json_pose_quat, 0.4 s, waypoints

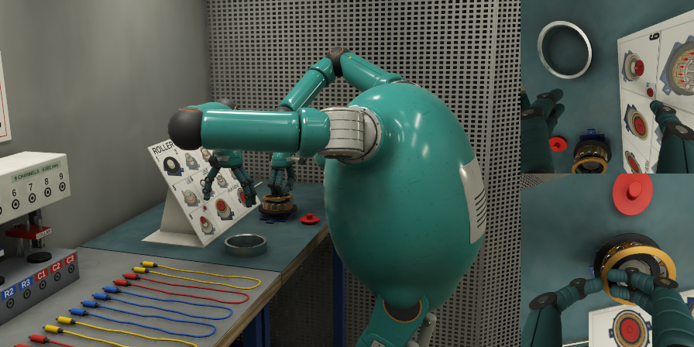R 377 -155 60, 0 0 -100, 7 100 0, 5, tips 0 -13 129, 12 8 131, -12 10 130. L 413 101 114, 0 0 -100, 100 0 0, 123, tips 0 71 146, 12 -69 147, -12 -70 146. Base. Camera -477 1485 577, 48 -84 -24, -87 -49 -3
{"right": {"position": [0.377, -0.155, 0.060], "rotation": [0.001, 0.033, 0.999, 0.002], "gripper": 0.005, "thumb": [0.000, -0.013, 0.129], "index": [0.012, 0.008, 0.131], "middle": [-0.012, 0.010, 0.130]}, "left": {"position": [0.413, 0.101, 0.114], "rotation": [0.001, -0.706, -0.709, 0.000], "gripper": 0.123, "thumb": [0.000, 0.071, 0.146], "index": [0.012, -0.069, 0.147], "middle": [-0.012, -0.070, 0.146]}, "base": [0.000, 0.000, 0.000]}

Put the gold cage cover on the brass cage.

{"right": {"position": [0.377, -0.158, 0.056], "rotation": [0.001, 0.033, 0.999, 0.003], "gripper": 0.000, "thumb": [0.000, -0.005, 0.125], "index": [0.012, -0.003, 0.124], "middle": [-0.012, 0.005, 0.127]}, "left": {"gripper": 0.124, "index": [0.012, -0.070, 0.147], "middle": [-0.012, -0.070, 0.147]}}
